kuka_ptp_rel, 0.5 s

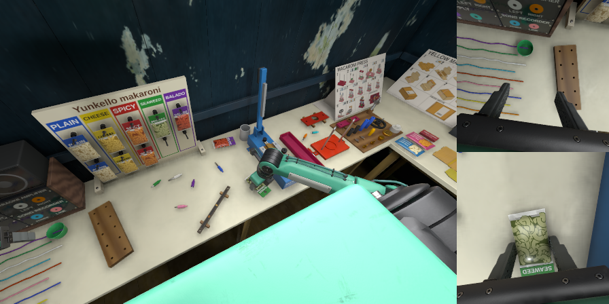R joints 4 50 -31 113 40 -77 23, 452 -323 16, 16 4 -99, 25 -97 1, 54. L joints 103 85 -119 129 64 -63 -130, 472 419 233, 34 0 -94, 0 -100 0, 73. Torso joints 702. Base. Camera 135 -20 748, 57 -28 -77, -43 -90 1

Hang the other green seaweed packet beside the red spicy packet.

R: PTP_REL {A1 0.41, A2 0.60, A3 0.41, A4 1.42, A5 0.75, A6 -1.45, A7 0.49}
R: GRIP(48.1)
